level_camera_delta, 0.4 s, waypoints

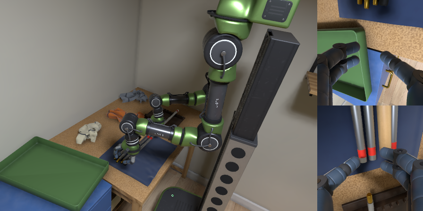R 61 864 1064, -26 96 14, -83 -29 48, 29, tips 0 -24 145, 12 22 146, -12 23 147. L -83 795 754, -37 90 21, 79 43 -45, 30, tips 0 24 146, 12 -23 146, -12 -23 146. Base. Camera 939, 7 52 85, 99 -13 0

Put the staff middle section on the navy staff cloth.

R582497654493501487499t500500500i500500500m500500500 L500500500500500500499t500500500i500500500m500499500 B500500500
